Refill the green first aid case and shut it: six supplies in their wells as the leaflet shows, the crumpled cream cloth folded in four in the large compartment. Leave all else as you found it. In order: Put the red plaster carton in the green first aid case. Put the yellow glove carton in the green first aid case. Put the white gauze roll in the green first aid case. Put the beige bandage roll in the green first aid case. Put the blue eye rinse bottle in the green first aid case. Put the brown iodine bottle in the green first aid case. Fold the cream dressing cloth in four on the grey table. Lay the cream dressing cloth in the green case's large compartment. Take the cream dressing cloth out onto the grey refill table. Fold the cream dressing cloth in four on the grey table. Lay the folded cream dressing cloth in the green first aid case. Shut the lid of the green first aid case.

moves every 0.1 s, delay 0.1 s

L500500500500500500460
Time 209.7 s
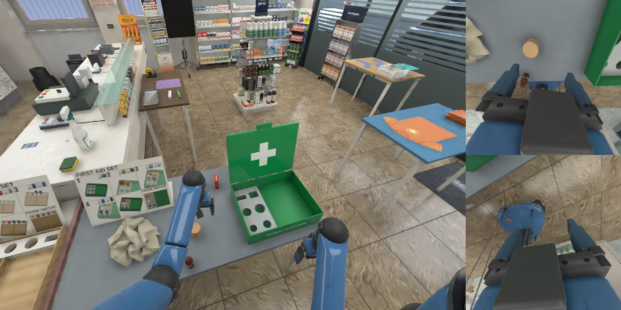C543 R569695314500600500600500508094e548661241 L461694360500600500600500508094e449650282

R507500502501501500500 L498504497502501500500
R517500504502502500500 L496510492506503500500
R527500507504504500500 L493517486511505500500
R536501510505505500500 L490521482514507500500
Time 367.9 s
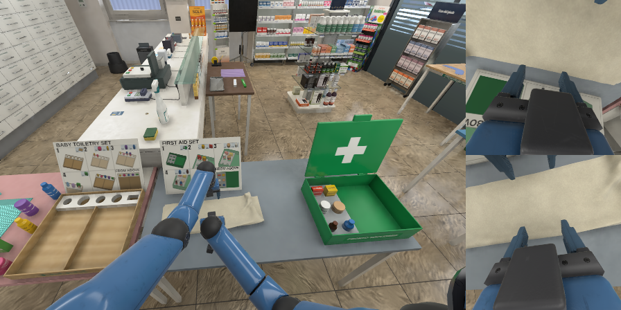C543 R474706357492583555599500515070e533658267 L468706388498600509402500482070e455630307

R499500500501500501500
hold
hold
R501507500502500500500 L500508500505500501500
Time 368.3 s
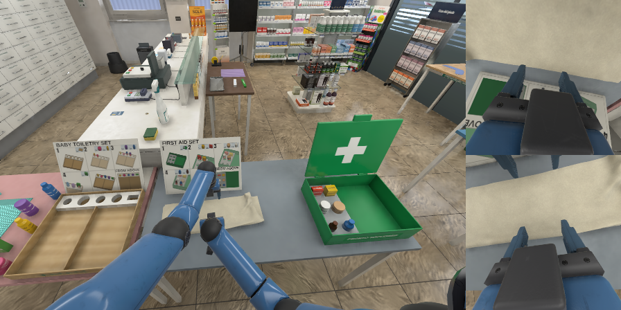C543 R473706357491582557599501515070e533658265 L469706389499600508401500485070e455630307

R501516500503500500500 L501517500510500501500
R500522499504500500500 L501524499512500502500
R500523499505500501500 L500525500514500502500
R500520499504500501500 L499523499513500502500
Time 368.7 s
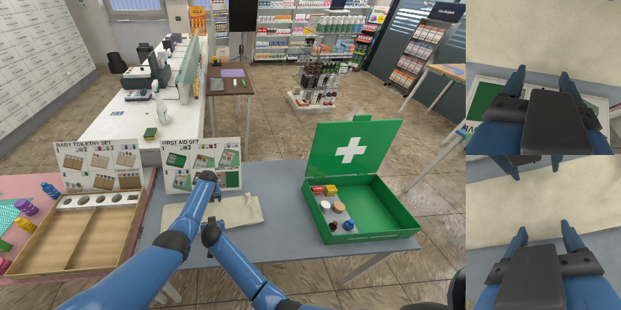C543 R473714357491579561599500515070e534659265 L469714389496597523401500485070e455636301

R500515499503500500500 L500516499509500501500
R500507500 L500508500505500500500
hold
R501506500499500500500
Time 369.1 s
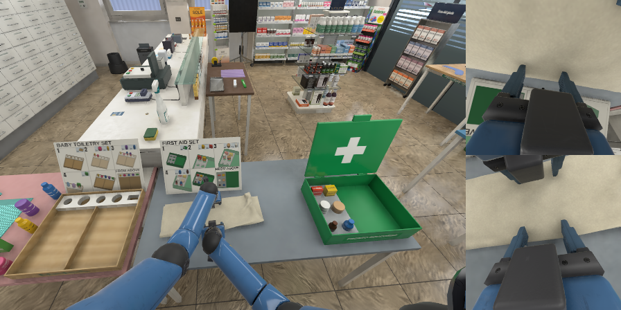C542 R473718358490576564599500515070e534659265 L469719390495594534401500485070e455642295

R501506500499500500490 L500505500499500500490
R501505499499500500490 L500505500499500500490
R501506500499500500490 L500504500499500500490
L500505499499500500490
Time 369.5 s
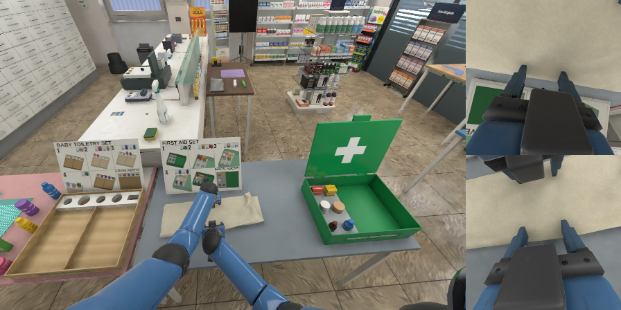C543 R473718358490576565599500515070e534659264 L469719390495594534401500485061e455642295

L499505499499500500490
R501506500498500500490 L499504499499500500490
R501506500498500500490 L499505499499500500490
R501506500498500500490
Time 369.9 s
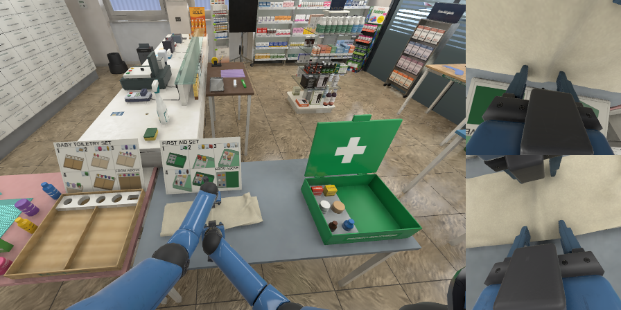C543 R473718358490576565599500515060e534659264 L469719390495594534401500485060e455642295

R501506500499500500490
R501506500499500500490
R501506500498500500490 L500505499499500500490
R501506500498500500490 L500505499499500500490
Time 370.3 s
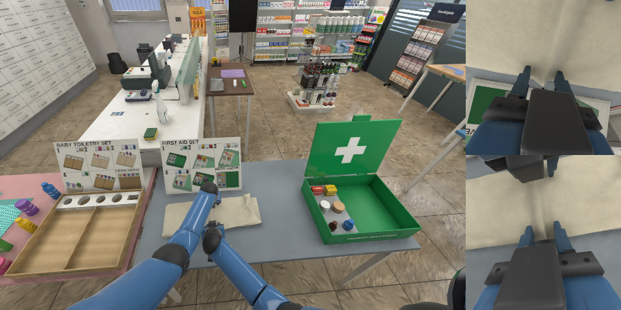C543 R473718358490576565599500515041e534659264 L469719390495594535401500485050e455642295

R501506500499500499490 L499505499499500500490
R501506500499500499490
R501506500498500500490
R501506500498500500490 L499505499499500500490
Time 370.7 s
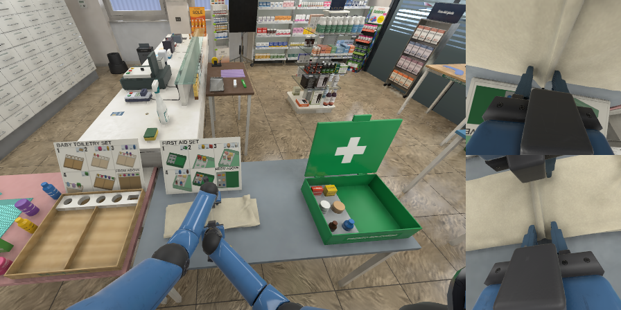C543 R473718358490576565599500516031e534659264 L469719390495594535401500485041e455642295

R501506500499500500490 L500505499499500500490
R501506500499500500490 L500505499499500500490
R502506500498500499490 L499505499499500500490
R502506500498500499491 L499505499499500500490
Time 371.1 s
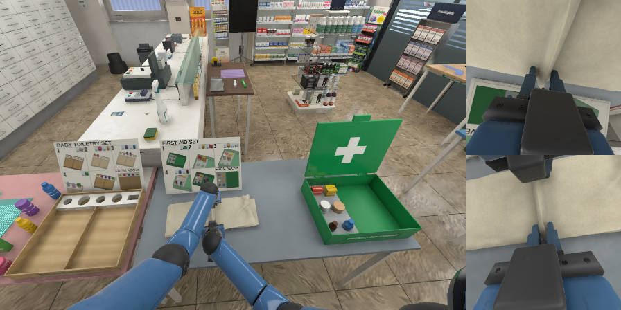C543 R473718358489576565599500516012e534659264 L469719390495594535401500485031e455642295

R501506500499500500494
L500505499499500500490
L500505499499500500490
L499505499499500500494
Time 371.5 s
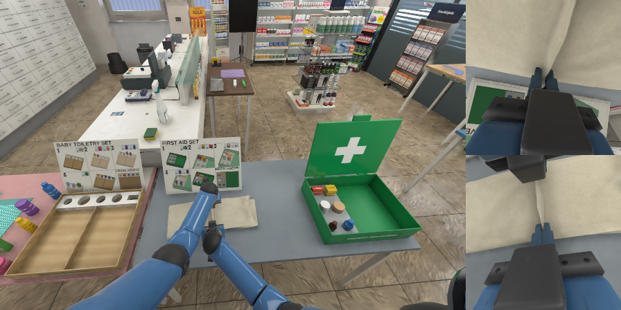C543 R473718358489576565599501516004e534659264 L469719390495594535401500485012e455642294

L499505499499500500494
L499505499499500500494
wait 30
R502504500 L499503499
R502498500e499493501 L499497499e500492501
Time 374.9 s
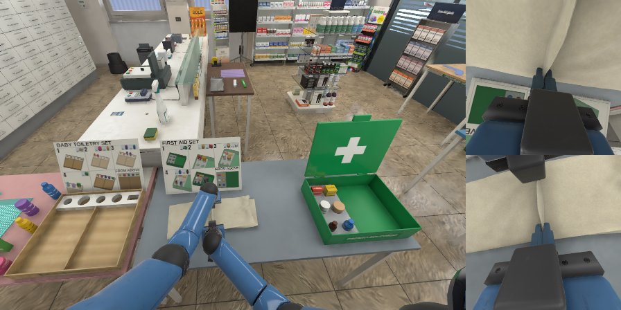C543 R473718358489576565599501516004e534659264 L469719389495594535401500485006e455642294

R501489500e499483501 L499488500e500482502
R500479500e499478501 L500479501e500477501
R500474499e499478500 L500475499e500479499
R500475499e500479500 L500475498e500480499
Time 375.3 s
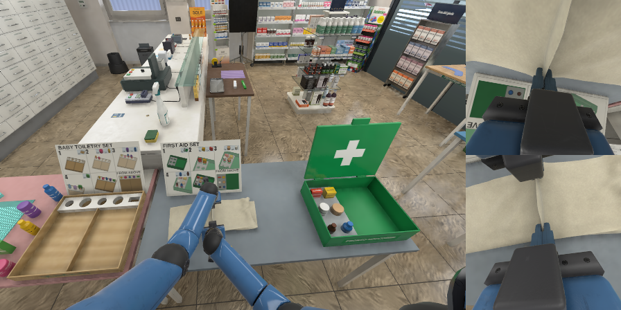C543 R474719357490576564599500516004e535659263 L469720389495594534401500485006e455642293

R500479500e499479501 L500479499e500479500
R500487500e499480501 L500487500e501479502
L500495501
hold
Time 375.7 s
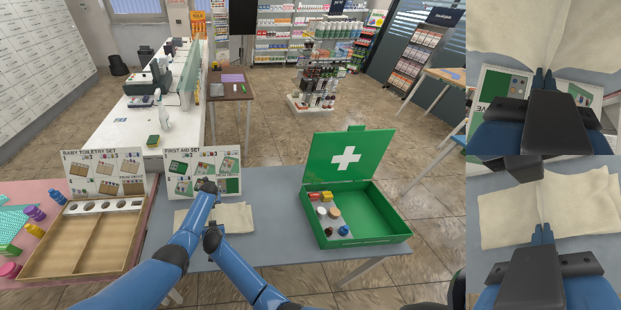C543 R473719357490576564599500516004e534659264 L469720389495594534401500485006e455642294

hold
hold
hold
R500499500
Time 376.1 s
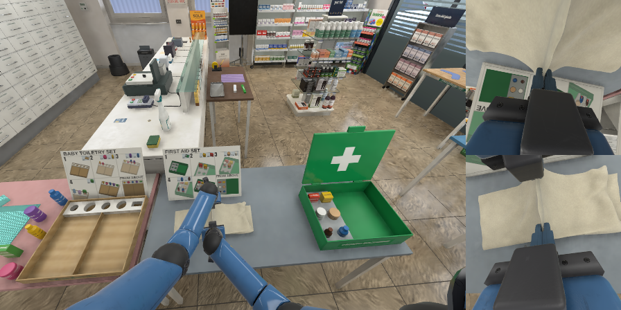C543 R473720357490576564599500516004e534659263 L469720389495594534401500485006e455642294

R500499500 L500499500
R502490501498499498500 L500491499497498498500
R505479501495496496500 L500479499494496496500
R507468501493494495500 L500468499491494494500
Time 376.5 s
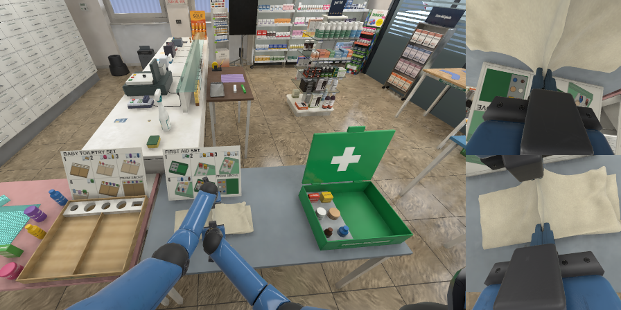C543 R474718357490577563599499516004e535659264 L469719388496595532401501484006e455642294

R510461500492492493500 L500460498489493492500
R511457501491491492500 L500455498488491491500
R512457502491490491500 L501455497488490491500
R513458502492489490500 L501456498491489491500
